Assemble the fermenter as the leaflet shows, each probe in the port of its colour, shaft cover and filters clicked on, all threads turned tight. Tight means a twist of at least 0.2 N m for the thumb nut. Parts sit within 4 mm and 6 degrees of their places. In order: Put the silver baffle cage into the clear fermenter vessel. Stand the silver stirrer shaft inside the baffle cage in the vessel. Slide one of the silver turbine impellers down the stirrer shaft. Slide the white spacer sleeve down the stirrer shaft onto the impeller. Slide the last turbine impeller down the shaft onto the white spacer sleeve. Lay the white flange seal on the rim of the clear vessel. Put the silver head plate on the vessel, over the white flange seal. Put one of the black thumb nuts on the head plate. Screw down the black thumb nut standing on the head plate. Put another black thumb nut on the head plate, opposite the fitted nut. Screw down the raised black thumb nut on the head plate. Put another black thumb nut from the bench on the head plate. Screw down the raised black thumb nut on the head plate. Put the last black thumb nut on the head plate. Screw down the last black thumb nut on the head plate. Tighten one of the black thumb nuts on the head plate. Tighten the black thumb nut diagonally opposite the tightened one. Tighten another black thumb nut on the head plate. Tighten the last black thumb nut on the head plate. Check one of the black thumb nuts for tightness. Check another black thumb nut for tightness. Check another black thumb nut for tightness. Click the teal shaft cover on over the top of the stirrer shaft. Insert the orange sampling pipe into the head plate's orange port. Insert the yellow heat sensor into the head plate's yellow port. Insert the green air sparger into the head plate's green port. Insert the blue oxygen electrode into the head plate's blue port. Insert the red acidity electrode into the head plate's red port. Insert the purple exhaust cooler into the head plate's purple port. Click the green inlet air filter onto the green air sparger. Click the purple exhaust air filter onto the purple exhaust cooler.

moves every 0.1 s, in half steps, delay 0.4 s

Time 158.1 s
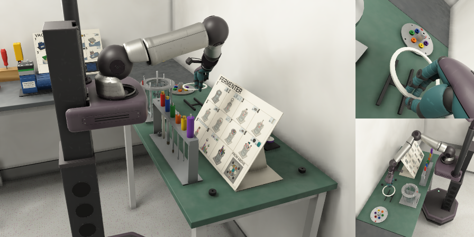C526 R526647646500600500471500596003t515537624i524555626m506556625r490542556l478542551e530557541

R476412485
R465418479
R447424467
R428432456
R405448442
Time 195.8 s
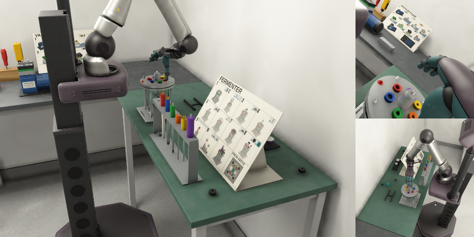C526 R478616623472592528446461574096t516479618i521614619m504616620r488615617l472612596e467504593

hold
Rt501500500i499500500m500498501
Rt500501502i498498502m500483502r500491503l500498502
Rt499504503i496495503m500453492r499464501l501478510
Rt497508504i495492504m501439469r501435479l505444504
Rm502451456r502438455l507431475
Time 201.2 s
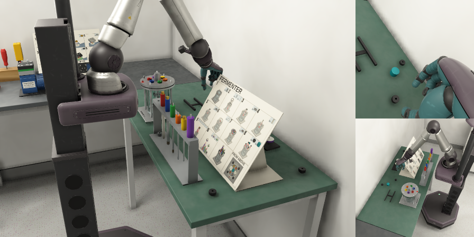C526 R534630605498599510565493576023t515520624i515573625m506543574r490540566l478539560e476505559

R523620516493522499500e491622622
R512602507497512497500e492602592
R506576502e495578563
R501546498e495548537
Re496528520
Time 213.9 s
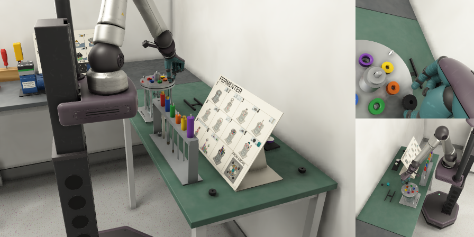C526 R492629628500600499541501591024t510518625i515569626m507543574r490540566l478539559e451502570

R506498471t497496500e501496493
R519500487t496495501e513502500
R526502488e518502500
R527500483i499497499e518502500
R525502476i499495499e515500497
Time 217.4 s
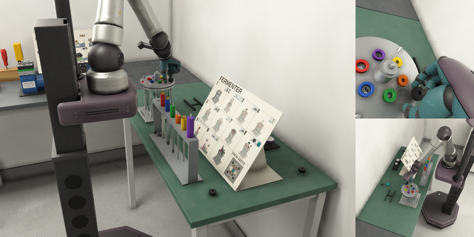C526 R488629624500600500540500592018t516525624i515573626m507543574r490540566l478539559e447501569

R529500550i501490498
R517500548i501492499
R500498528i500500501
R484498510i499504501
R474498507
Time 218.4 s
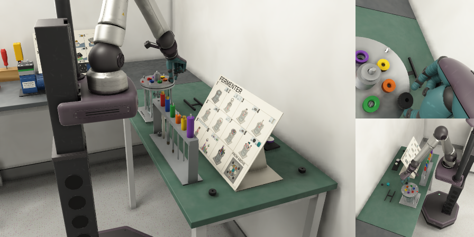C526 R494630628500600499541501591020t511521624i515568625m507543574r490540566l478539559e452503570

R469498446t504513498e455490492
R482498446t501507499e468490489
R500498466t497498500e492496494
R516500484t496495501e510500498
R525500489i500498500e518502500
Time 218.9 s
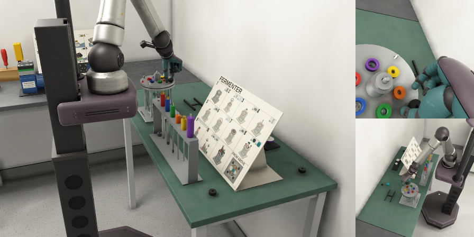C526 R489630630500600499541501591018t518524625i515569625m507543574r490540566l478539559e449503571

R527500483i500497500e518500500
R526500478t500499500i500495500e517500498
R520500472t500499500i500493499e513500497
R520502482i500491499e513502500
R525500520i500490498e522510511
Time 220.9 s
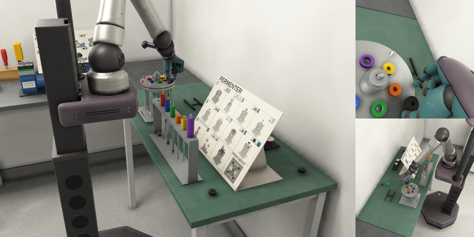C526 R492630628501600499542501591028t514518625i513578626m507543574r490540566l478539559e447503572

R526500488t498509498i501487498m500500497e521500499
R522500482t499513497m500500497r500500497l501500497e517500498
R519500474m500500497r500500497l501500498e512500495
R521500481t499507499m500500497l500500498e511502499
R534500515t498504499m500500497r500500497l500500498e522508511
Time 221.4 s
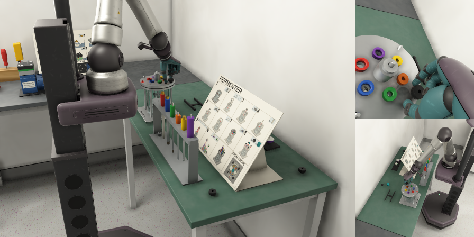C526 R488630624500600500541500591011t517533622i516575625m507543572r490540565l479539558e445502570

R536500545t498501500i500490499m500500497l500500498e528514520
R517498548t499501500i500495499m500500497r500501497l500501498e517512517
R497498532t501492502i499507501m500500499r500501500l500501500e502506510
R480498515t503483502i499503501m500499507r500500505l500499505e489500504
R471498507t505481502l500499505e482498503
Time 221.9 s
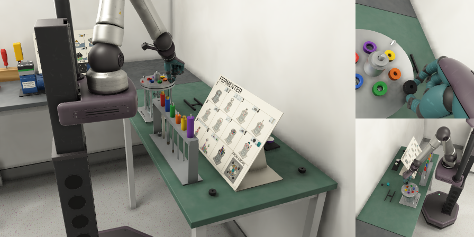C526 R493630622500600500541500591001t516542621i516572625m507543568r490540560l479539554e449502570

R467498509t507484501m500500506e481500505
R467498515t510491501m499501503r500500502l500500502e481500505
R475498521t509498500r500500503l500500502e485502506
R475498511t502512499i501495499m500501501r500500502e485500503
R472498472t499519497i501491498m500500498r500501498l500501498e472494493
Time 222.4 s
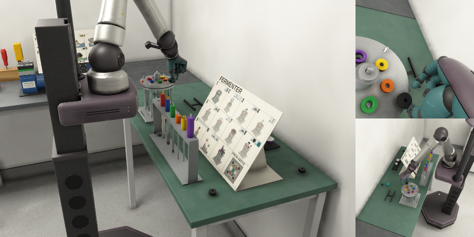C526 R495630628500600499541501591017t508525624i515570625m507542571r490540563l479539557e450503572

R466498441t498521496i501488497m500500497r500500497l501500497e466486482
R472498443t499514497i501491498m500500497r500500497l501501497e470488483
Rt499493502i499507502m500500499r499500500l501500500e483494489
R492500481i499509502m500500502r500500502l500500502
Ri498510502r500500502l500499503
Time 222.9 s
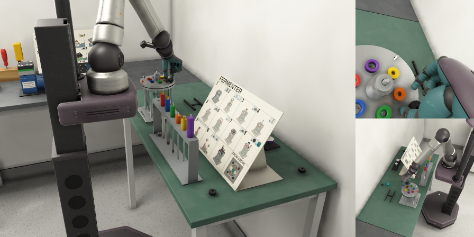C526 R489630630500600499541501591016t517524624i516566624m506543573r490540565l478539559e446503573

Ri498507502m500500502r500500502l500500502
Ri498506501m500501502r500500502
R504502498l500500501
R513502500
R520500501
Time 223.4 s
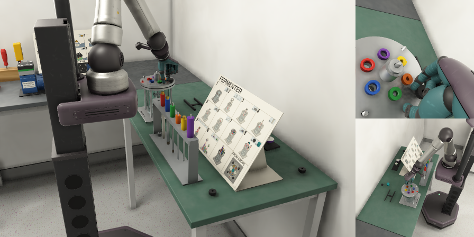C526 R485630623500600500540500591015t515526624i516568625m506543572r490540564l479539558e443502570

R527500499i499502500
R531500494
R531500487i499499500
R528500482i499496500
R522500477i499494499
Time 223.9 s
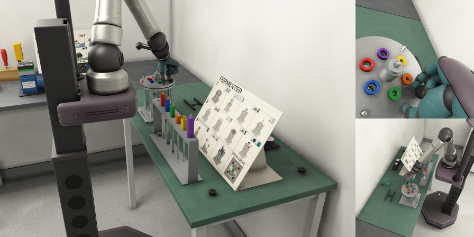C526 R486630623500600500540500592019t515524624i515572626m506544574r490540566l479539560e443502570

R520500485i500492499
R526500522i500491499
R529500550i501491499
R517498548
R500500528i501500500
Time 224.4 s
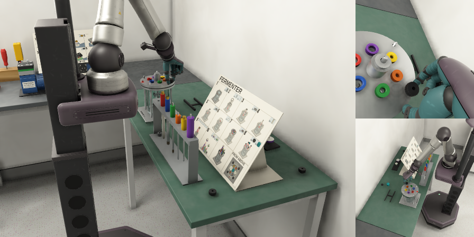C526 R491630622500600500540500591021t515524624i514576626m506544574r490540566l479539560e447502570

R483498512t500501500i500502500
R475498508
R473498511t503506499
R473498514
R475496521t508507500
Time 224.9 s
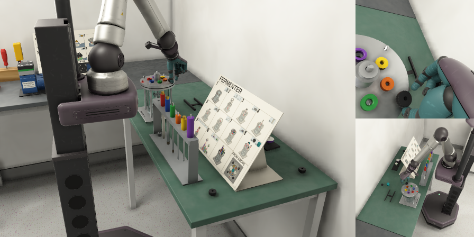C526 R495630627500600499541501591020t514521625i515567625m506544574r490540566l479539560e451504572

R470496514t511509500
R457496483t513510500
R452498455t515513499i502495500
R463498457t511514498i502490499
R480498471t505507499i504480499
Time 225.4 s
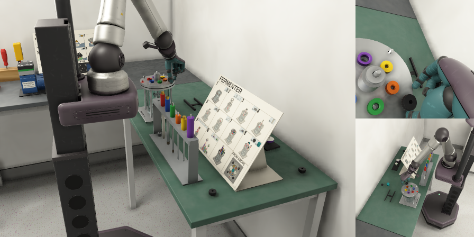C526 R493630628500600499542501591023t506519624i514571625m506544574r490540566l479539560e448504572

R507500479t497497501i503484498
R526502488t494494501i501494499
R528502484500500500500t494494501
R529500477
R524500471
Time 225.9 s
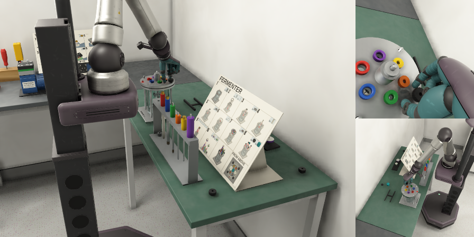C526 R487629624500600500541500591011t522531623i515571626m506544574r490540566l479539560e444502570

R522500479e508502506
R526500516i499489498
R529500547i500489498
R516500547i500492498
R500500528i500502500
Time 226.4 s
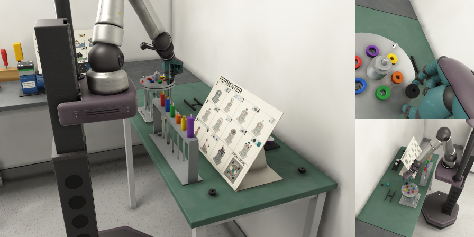C526 R491630623500600500540500591019t515525625i516574626m506544574r490540566l479539560e447502570

R484498510i499505501
R474498507i499506501
R471498510t504504499
R472498516t506505499
R475498521t508507499
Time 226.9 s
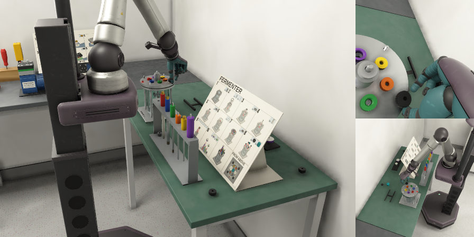C526 R496630627500600499541500591017t514521625i516563624m506544574r490540566l479539560e450504573

R470496514t511508499i501499500
R458496481t513510499
R452496455t515512499i501496500
R460498457t515512499i502492500
R479498472t506505500i503482499
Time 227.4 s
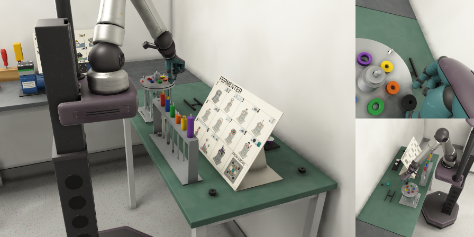C526 R493630629501600499541501591024t506519624i514571625m506544574r490540566l479539560e448504573

R494498485t497497501i505473498
R514500486t494495501i503483497
Rt495495501i502487497
R513500490i501488497
Rt499499500
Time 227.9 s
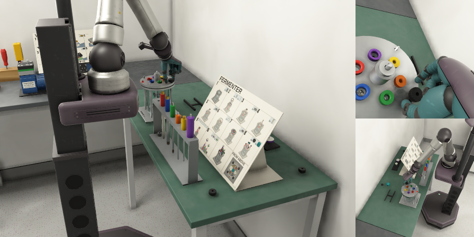C526 R488630625501600500542500591015t521530623i514576626m506544574r490540566l479539560e443502571

hold
hold
hold
R507488498
R509476508i499488497e507492479
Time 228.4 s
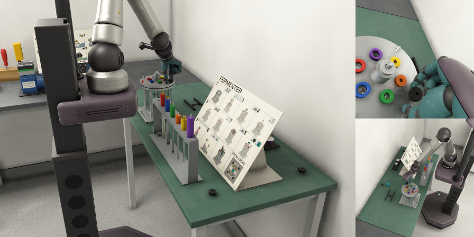C526 R489630625500600500540500592017t516525624i517569626m506544574r490540566l479539560e446502571

R511462509e511484462
R507454504e511478452
R503462500i500493498
Ri499505501
Ri499509502
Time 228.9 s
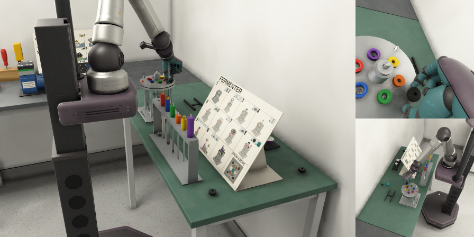C526 R490629625500600500540500592017t515525624i517568625m506544574r490540566l479539560e447502570

Ri499509502
hold
hold
R512486502t500496500i500505500
R529480506
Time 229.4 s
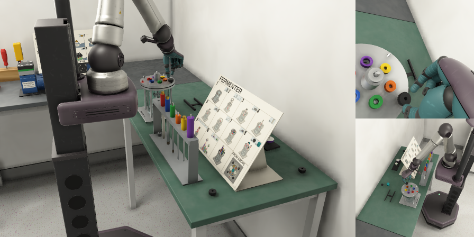C526 R491623626500600500541500591014t515525624i515564624m506544574r490540566l479539560e448499563

R561496517
R591524525
R611552535
R623564539
R629568539
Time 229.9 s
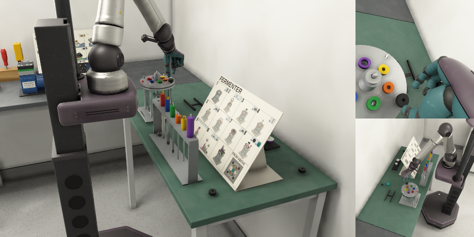C526 R492622626500600500541500591021t515522624i515572625m506544574r490540566l479539560e449498562

R630568537503498500500
R630570537
R629570539
R629570539
R629570541
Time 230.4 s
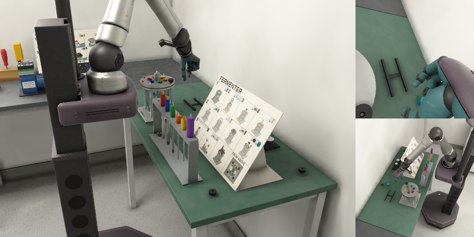C526 R513630633500600499541501591023t515521624i515573625m506544574r490540566l479539560e462508574

R628570540
R628570540
R620570537501498498500
R607570534
R576564524
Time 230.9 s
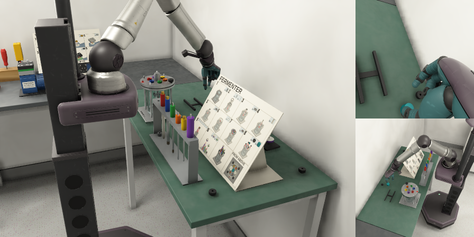C526 R538644641500600500540500592023t515521624i515573625m506544574r490540566l479539560e479526586

R545556514501500498500
R521536507
hold
hold
hold
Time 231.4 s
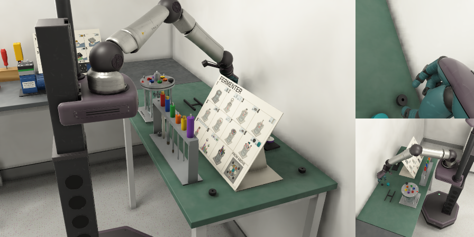C526 R560658649499600500539501592023t515521624i515573625m506544574r490540566l479539560e491550593

hold
hold
R497514497
R497530497
R497544497
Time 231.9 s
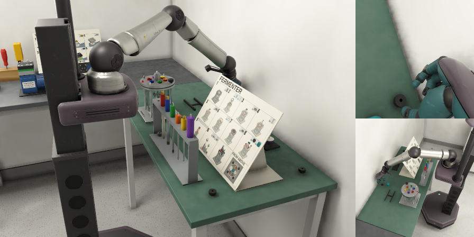C526 R563663650500600500539500592023t515521624i515573625m506544574r490540566l479539560e493555593

R498546499t500505500i500496500
R498544499
R498536499t500505500
R498524499t500504500i500497500
Rt500504500i500497500
Ri500497500
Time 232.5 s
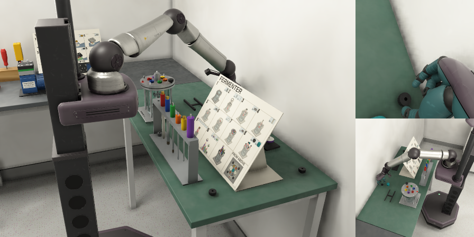C526 R563668650500600500539500592022t515522624i515572625m506544574r490540566l479539560e495560593

Rt500504500i500497500
Rt499500500i499500500
Rt500505499i500495499m500500499r500500499l500500499
Rt501511497i502490497m500500497r500500497l501500497
Rt501514496i502487496
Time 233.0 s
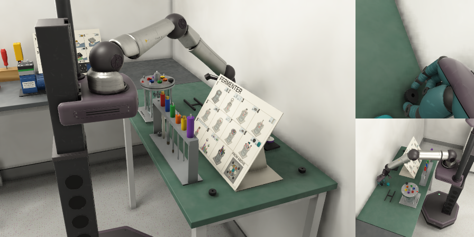C526 R563673650500600500539500592012t515529625i515567625m506544574r490540566l479539560e496563593

R498494496m500500497r500500497l501500497
R498476496t501513496i501488497m500500497r500500497l501500497
R497450497m500500497
R497428497m500500497r500500497l500500498
R494412498i502487497m500500497r500500497l500500498
R488408495
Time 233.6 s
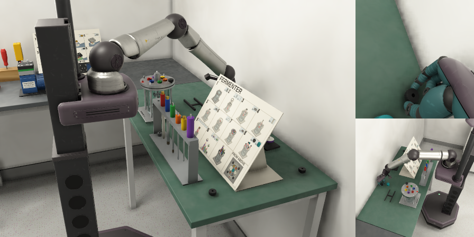C526 R563673650500600500539500592010t515530624i516566625m506544571r490540563l479539556e496563593

R481406495m500500497r499501497l500501498
R468408495500498500500
R458408494500496500500t502512497i501487496m500500497
R437408492
R412408490499494502500m500501498r500501499l500501499
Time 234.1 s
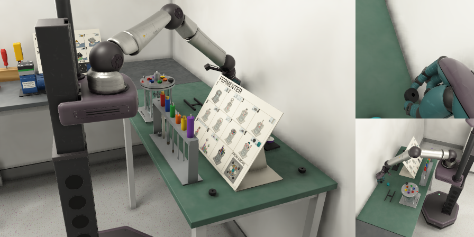C526 R562659650500600500539500592010t515531624i516566625m507544566r491540559l479539553e492554593

R388414488499492502500
R371424487499490502500e422396469
R359434485500490500500
R354440486500490500500t502513496r500502499l500501500
R352442485499490502500
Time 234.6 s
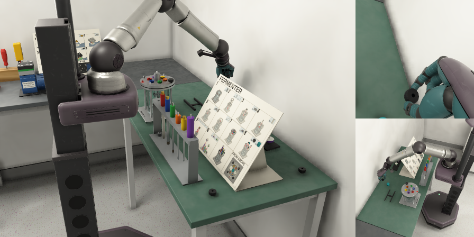C526 R551642649500600500537500593010t515530624i515566625m507545563r490541557l478541551e483538592

R351444483499490502500
R351444483499490502500
R351444483500490500500
R352444485500490500500
R352444485499488502500
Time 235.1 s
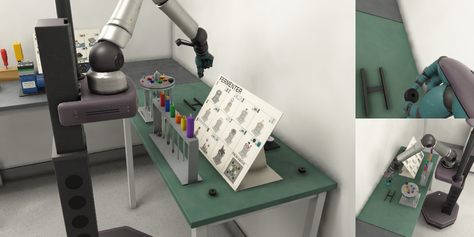C526 R525629647500600501531499595010t515530624i515566625m507545562r490543556l478542551e468518585

R352444485499488502500
R353446483499490502500
R353448483500490500500
R353454483500490500500
R365476485500490500500
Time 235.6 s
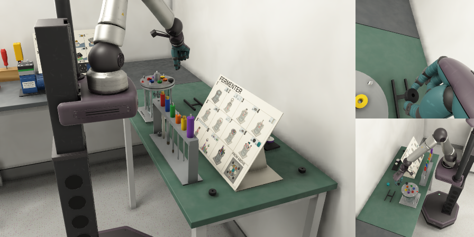C526 R496618644500600500525500597010t515530624i515566625m507545562r490543556l478542551e451504573

R382504486
R417528491499494502500
R447542495
R470550496
R482552493
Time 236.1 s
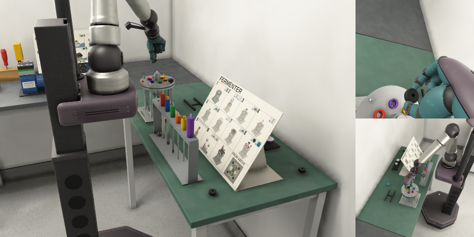C526 R468610641500600500518499598010t515530624i515566625m507545562r490543556l478542551e438497559

R491552492e521516538
R495542493
R497528497
hold
hold
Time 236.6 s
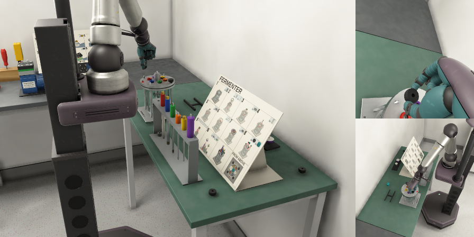C526 R459619641500600500516500599010t515530624i515566625m507545562r490543556l478542551e440497561

hold
hold
hold
R499508494501500498500
R501516493503500497500
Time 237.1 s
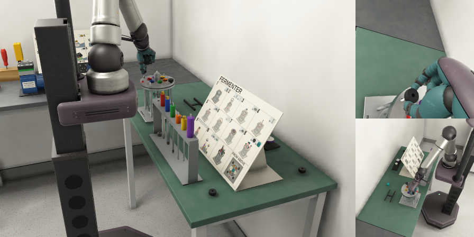C526 R459623640500600500516500599010t515530624i515566625m507545562r490543556l478542551e439499566

R501522493
R501520496
R503518497
R501516498
R500512497
hold
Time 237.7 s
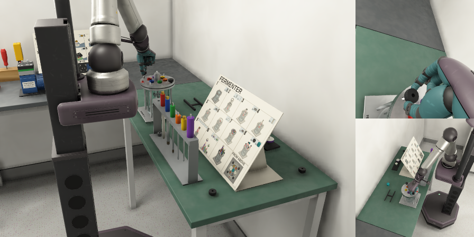C526 R459625640500600501516499599010t515530624i515566625m507545562r490543556l478542551e435501568

hold
hold
hold
hold
hold
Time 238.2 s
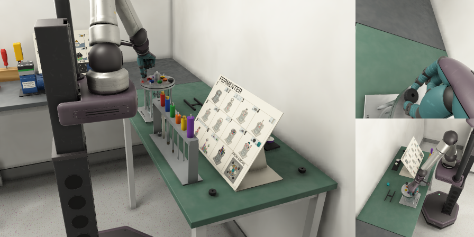C526 R459628640501600501516499599010t516530624i515565625m507545562r490543556l478542551e432503571

R501502498
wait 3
Rt500513497e509500502
Re525496498
Re539494493
Re546494491
Re546496491
Re546496491
Re542498493
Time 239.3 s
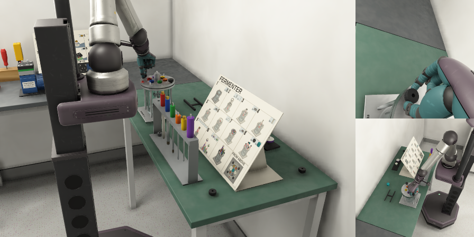C526 R459629640501600501516499599011t515530624i515565625m507545562r490543556l478542551e433502572

Rt500509497i501492498
Rt500502500i500498500e525500498
Rt500498500i500502500
Rt500497500i500503500
hold
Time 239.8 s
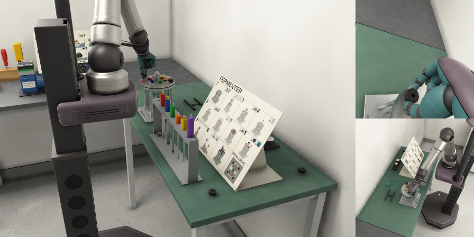C526 R459629640501600501516499599011t515530624i515565625m507545562r490543556l478542551e442501570

R500498497
Rt500498500i500499500m500499503r500498502l500499502
Rt500498500i500500501m500498507r500499504l500499503
R500498497500504500500m500499508r500498507l501498505
R498498499500520500500i500501500m500498505l500499503
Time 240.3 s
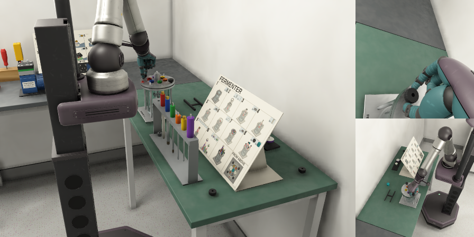C526 R459629640501600501516499599015t515527624i515568625m507545562r490543556l478542551e445501569

R500498500499534502500m500499504r500500504l501498504
R499498502499542502500m500500502r500500502
R498496499500540503500m500501503r500500502l501499503
R495496488
R495496478r500500502
